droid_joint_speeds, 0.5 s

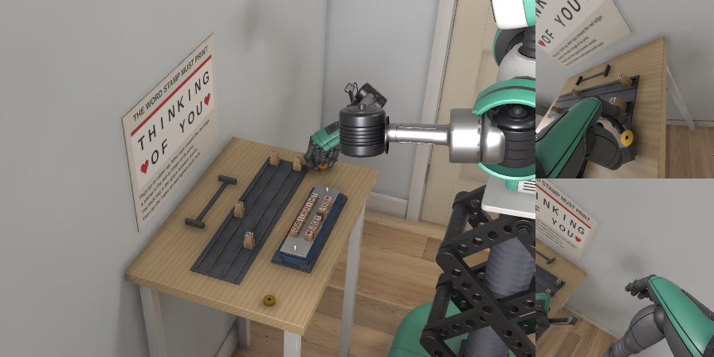R joints -2 138 40 109 118 -67 47, 441 -179 1278, 0 0 -100, 100 0 0, 96, tips 15 -12 123, 21 106 124, 4 106 125, -13 107 122, -28 104 102. L joints 88 10 -107 92 49 -93 124, 481 -13 856, 2 2 -100, -82 -58 -3, 24, tips 15 -26 125, 23 -64 126, 6 -67 126, -10 -40 66, -22 -39 60. Torso joints 278. Base. Camera 45 1426 1939, 30 -74 -60, -92 -38 0

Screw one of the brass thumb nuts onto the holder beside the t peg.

[0.00, 0.00, 0.00, 0.00, 0.00, 0.00, 0.00, 0.00, 0.000, 0.000, 0.000, 0.000, 0.000, 0.000, 0.000, 0.000, 0.000, 0.000, 0.000, 0.000, 0.000, 0.000, 0.000, 0.01, 0.00, 0.01, 0.01, 0.01, -0.02, 0.00, 0.98, 0.005, -0.048, -0.017, -0.002, 0.025, -0.009, 0.000, 0.024, -0.008, 0.000, 0.000, -0.008, 0.002, 0.000, -0.006, 0.000, 0.000, 0.000, 0.000]
